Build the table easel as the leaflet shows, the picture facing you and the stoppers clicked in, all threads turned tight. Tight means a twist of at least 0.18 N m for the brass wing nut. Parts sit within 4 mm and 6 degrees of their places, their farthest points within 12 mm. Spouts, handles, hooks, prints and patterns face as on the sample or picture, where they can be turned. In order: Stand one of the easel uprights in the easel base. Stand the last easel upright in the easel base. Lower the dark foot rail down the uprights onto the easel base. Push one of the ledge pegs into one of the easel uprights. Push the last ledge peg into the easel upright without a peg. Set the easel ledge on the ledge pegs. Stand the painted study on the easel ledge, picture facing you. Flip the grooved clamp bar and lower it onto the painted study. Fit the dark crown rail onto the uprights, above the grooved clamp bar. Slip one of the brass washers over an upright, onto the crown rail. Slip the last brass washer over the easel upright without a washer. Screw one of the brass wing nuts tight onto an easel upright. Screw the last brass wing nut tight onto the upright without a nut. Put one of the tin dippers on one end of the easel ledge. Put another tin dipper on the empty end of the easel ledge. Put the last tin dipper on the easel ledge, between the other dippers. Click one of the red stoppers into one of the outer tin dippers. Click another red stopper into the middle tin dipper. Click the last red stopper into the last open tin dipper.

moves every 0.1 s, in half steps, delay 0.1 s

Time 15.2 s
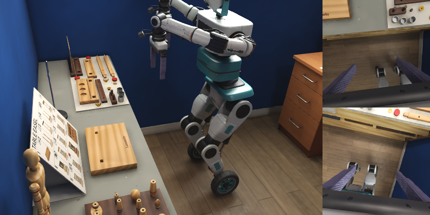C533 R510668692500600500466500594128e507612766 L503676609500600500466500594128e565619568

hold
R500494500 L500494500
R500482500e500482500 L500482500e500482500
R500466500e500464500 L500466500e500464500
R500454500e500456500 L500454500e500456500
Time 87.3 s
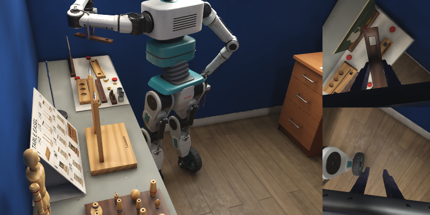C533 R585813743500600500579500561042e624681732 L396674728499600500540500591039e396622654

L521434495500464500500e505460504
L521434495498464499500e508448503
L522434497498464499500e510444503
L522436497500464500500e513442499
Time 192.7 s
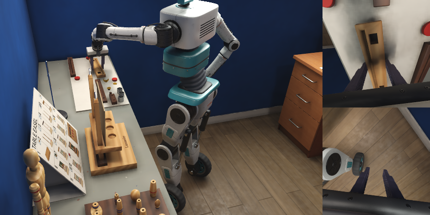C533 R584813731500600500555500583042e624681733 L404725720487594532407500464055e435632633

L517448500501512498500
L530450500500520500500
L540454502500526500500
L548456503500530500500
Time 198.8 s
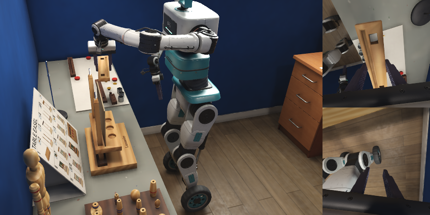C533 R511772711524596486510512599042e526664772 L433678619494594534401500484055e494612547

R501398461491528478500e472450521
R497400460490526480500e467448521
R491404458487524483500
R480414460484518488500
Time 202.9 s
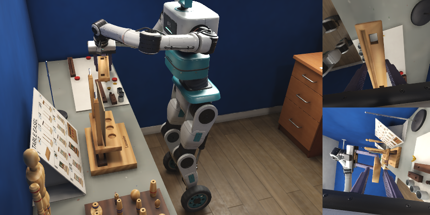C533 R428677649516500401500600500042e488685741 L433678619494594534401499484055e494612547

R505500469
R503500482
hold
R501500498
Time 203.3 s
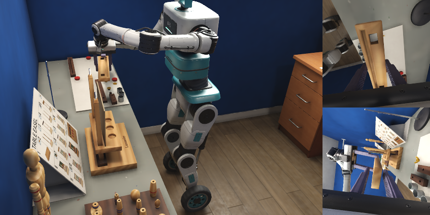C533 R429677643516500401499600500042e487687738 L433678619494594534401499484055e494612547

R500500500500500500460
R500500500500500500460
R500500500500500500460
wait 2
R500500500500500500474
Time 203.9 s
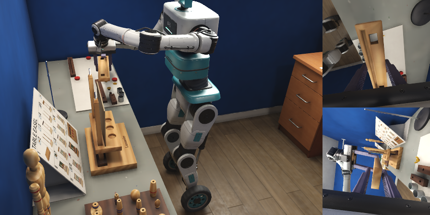C533 R429677643516500401499600500026e488687738 L433678619494594534401499484055e494612547

hold
hold
L500500500500500500521
hold
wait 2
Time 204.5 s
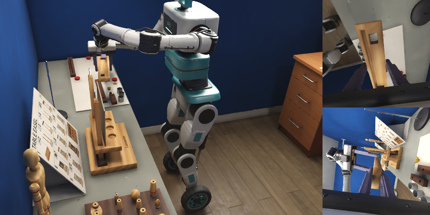C533 R429677643516501401499600501020e488687738 L433678619494594534401499484072e494612547

R499496502498500496500
R500498500502500477500
R500498500506500452500
R500498500509500427500
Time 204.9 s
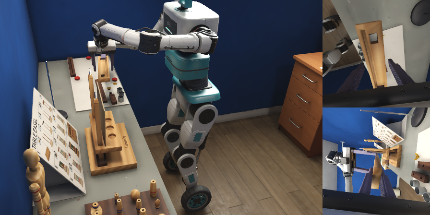C533 R429677643516501401512599503020e487686739 L433678619494594534401499484076e494612547

R500500500512500409500
R500498500515500402500
R500498500514500401500
R500498500514502401500
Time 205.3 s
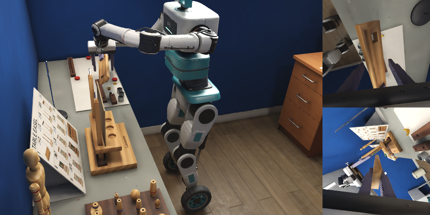C533 R429677643516501401572568513020e485683743 L433678619494594534401499484076e494612547

R502498501514502401500
R502498501514500401500
R500500500515500399500e486472522
R499498502515502399500
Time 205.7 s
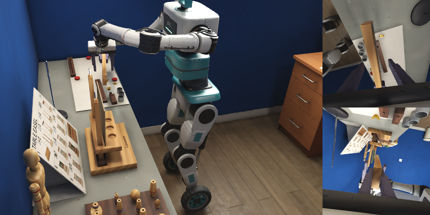C533 R429677643516501401599497516020e483678747 L433678619494594534401499484076e494612547

R499498502514502401500
R500498500514500401500
R500500500514500401500
R500500500514502401500
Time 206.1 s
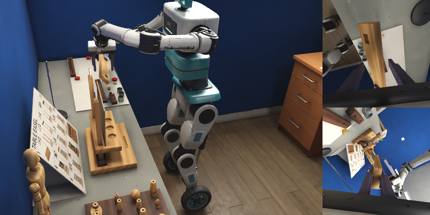C533 R429677643516501401569428511020e481672751 L433678619494594534401499484076e494612547

R500498500514502403500
R500498500512500419500
R500498500507500440500
R500498500504500468500
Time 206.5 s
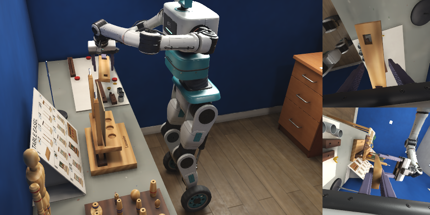C533 R429677643516501401510400501020e478667754 L433678619494594534401499484076e494612547

hold
R503500500498500499500
L500500500500500500460
R500498500 L500500500500500500460
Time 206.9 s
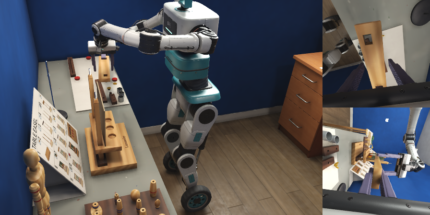C533 R429677643516501401501400499020e478666754 L433678619494594534401499484076e494612547

L500500500500500500460
hold
L500500500500500500460
L500500500500500500490
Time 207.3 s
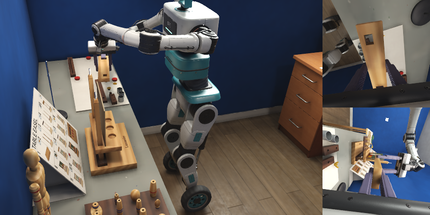C533 R429677643515501401501400499020e478666754 L433678619494594534401500485055e494612547

L500500500500500500490
L500500500500500500490
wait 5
R502498501498498499516
hold
hold
R500500500
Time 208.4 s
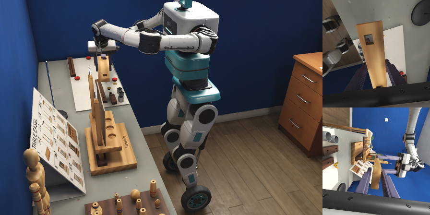C533 R429677643516500401500400500036e478666755 L433678619494594534401500484055e494612547

R498502506
R497502518
R496500536
R494500558502500501500
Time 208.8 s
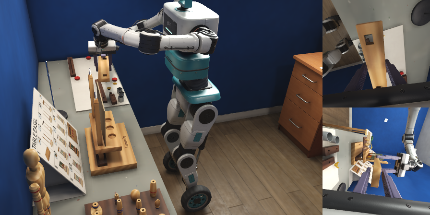C533 R429677646516500401500400500036e479666755 L433678619494594534401500485055e494612547

R503504570506500499500
R521510570509502494500
R546516559517502490500 L500496500500498500500
R571524542525502486500 L500492497500494500500
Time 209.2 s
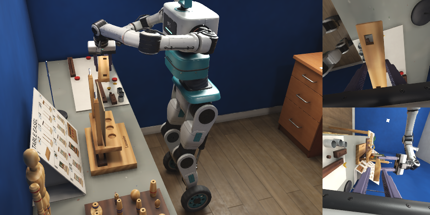C533 R431678660514505401497400494036e484660763 L433678619494594534401500484055e494612547

R586528528529504484500 L503484492500486500500
R592532523532504484500 L504474488500478500500
R597532524532504484500 L505466484502472501500
R597532524533504482500 L504460481500468500500
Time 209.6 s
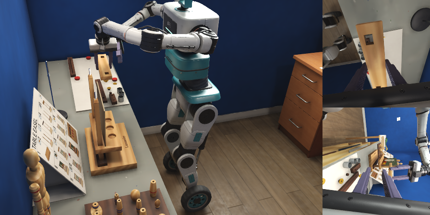C533 R450685667513526404485405472036e493640775 L433674617490594533404500471055e495610545

R593538526533504482500 L505458479500466500500
R587546530533502485500 L505458479500464500500
R581558535532498487500 L507458478500464500500
R573570539534496488500 L507458478500464500500
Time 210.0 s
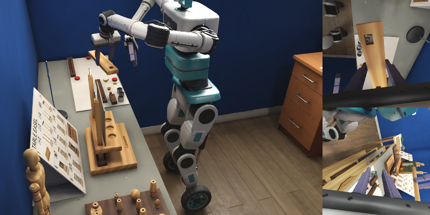C533 R470694673515548414473418450036e498617777 L435665612481594529415499447055e501603541

R568578543535494486500e494490495 L505458479501464498500
R565580543535494486500e486502495 L505458479501464498500
R564582545536494489500 L507458478500464500500
R564582547536492489500 L507458478500464500500
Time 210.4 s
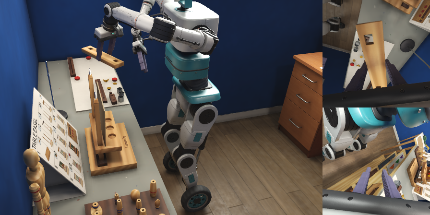C533 R485712683523567430468437429036e497613776 L436656607474594523434500425055e506596539

R563580546537494487500 L507460478500464500500e523464502
R563580546537494487500 L507458478500464500500
R564580547536494489500 L508458479500464500500
R563580549534494491500 L508458479500464500500
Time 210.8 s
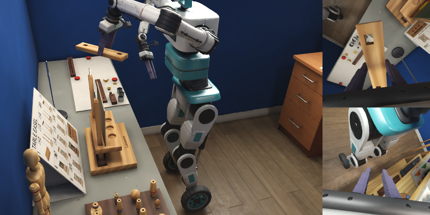C533 R500730693533580451467461414036e493620776 L437647602469594515457500410055e511589539

R555582550534492495500 L508458479500464500500
R546586549530490500500 L507458478500464500500
R537592544522486507500 L508458476500464500500
R528596543515482513500 L509458477500464500500
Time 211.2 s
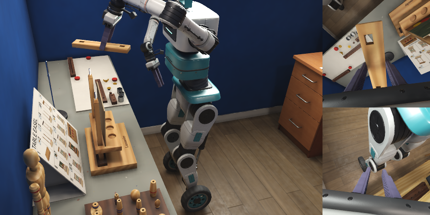C533 R512749703538588472472482406036e504641778 L439637597466594506484500401055e515583541

R521598543511478518500 L509460477500464500500
R518600540507476520500 L511464476500464500500
R513602539507476520500 L511472471500464500500
R513600539507478520500 L513480465499464502500e520478507
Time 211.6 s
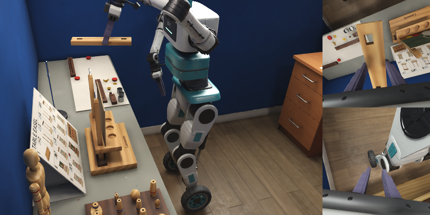C533 R516771712529594484490487401036e515656776 L442629592466594496513500401055e518577543

R514600538506478522500 L517488460497464500500e523482502
R516600539506476522500 L520494455498464499500e521488495
R513598539507476520500 L520498455500464500500e520492493
R512598538507478520500 L522500454500464500500e520494493
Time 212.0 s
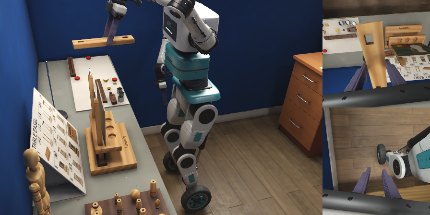C533 R519794721516598493510491401036e524667770 L446627583469594486540500408055e523574544

R511586533506480519500 L520500460500468500500e518496493
R505566521504484515500e569540454 L515498466500474500500
R501552516503488512500e609538434 L514500471500476500500
R507542520503490510500e610532425 L517500467500474500500
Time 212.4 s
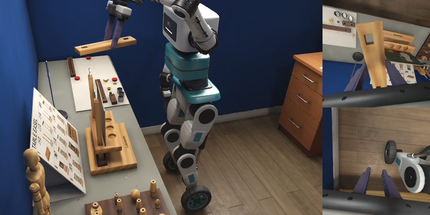C533 R521812726505600498524497403036e535678761 L449627574473594480560500420055e527573542

R509532522504494508500e579524434 L520498460497468500500
R507520515504496505500e547516453 L519498457498464499500
L521498458500464500500
L522500457500464500500
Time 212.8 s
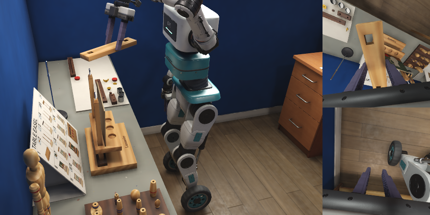C533 R523818730500600500529499404036e552683748 L454627566479594473578500438055e529572541

R497500500 L523500455500464500500
L522498457500464500500
L524498458497464500500
L522498459497464500500
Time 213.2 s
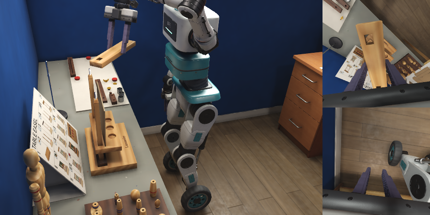C533 R523818730500600500529500404036e553684747 L459627556487594469593500462055e532572539

L522500457500464500500
L522500457500464500500
L524500458500464500500e511496498
L522498459500464500500
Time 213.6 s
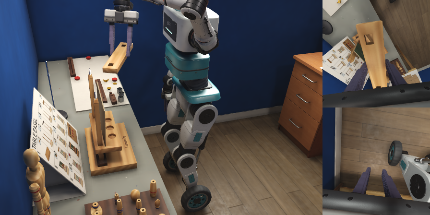C533 R522818730500600500529500404036e553684747 L464628546496594466599500490055e534573538

L522496459500464500500
L521498461498466499500
L521500465498470499500
L516500472499476502500
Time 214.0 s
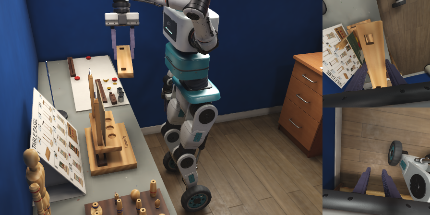C533 R522818730500600500529500404036e553684747 L469627537506594467599500517055e536573537

L510498483499484502500
L504498491498492499500
hold
L500500500
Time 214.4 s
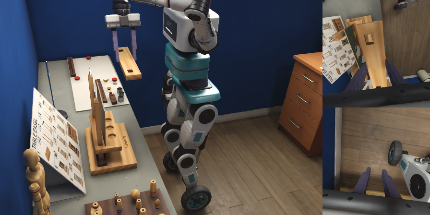C533 R522818730500600500529500404036e553684747 L471627534509594467596500527055e537573536

L502500501500500500500
hold
L496498499
L488500496
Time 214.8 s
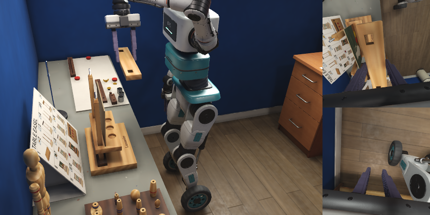C533 R522818730500600500529500404036e553683747 L471627534509594467596500527055e537573536

L476504492
L462508487
L447510481502498501500
L437512478
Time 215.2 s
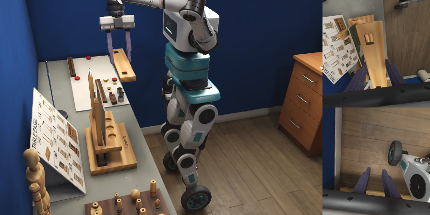C533 R522818730500600500529500404036e553683747 L466629532510594467596500527055e532574537

L431514476
L429514475499500502500
L432516477500500503500
L438520479
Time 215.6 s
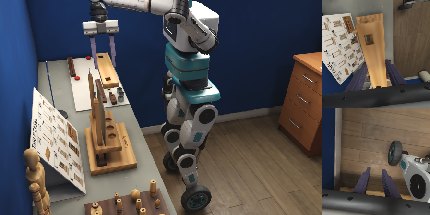C533 R522818730500600500529500404036e553683747 L449632526510595469596499529055e519578542

L450524483
L467532488
L482538494
L494540498500500500500e496522485
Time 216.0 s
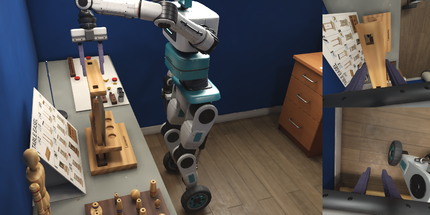C533 R522818730500600500529500404036e553684747 L440638523509595469596500528055e509584546

L500536500e500518483
L501528498
L502518501
L500510500
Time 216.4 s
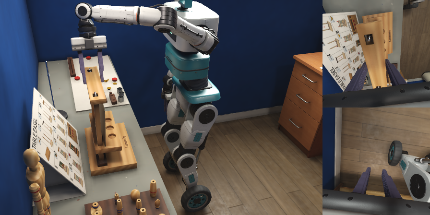C533 R522818730500600500529500404036e553683747 L439646522509595469596500528055e508588543

L500504500
hold
hold
hold
L500502500
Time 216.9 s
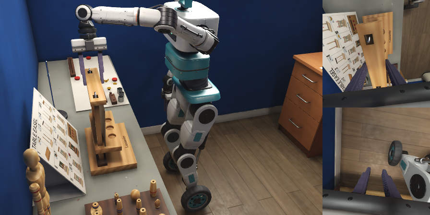C533 R522818730500600500529500404036e553683747 L439647522509595469596500528055e508588542

L500508500
L500516500
L500518500
L500520500
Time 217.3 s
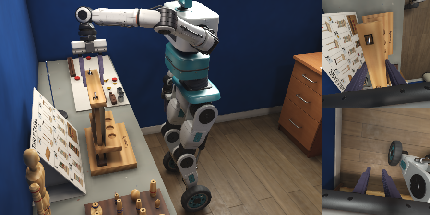C533 R522818730500600500529500404036e553683747 L439650522509595469596500528055e508589542

L500520500
L500520500
L502520501
L502516501e500514490
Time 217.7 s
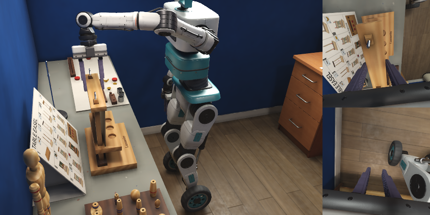C533 R522818730500600500529500404036e553683747 L439655522509595469596500528055e508590541

L500512500500500500529e500516490
hold
R500500500
hold
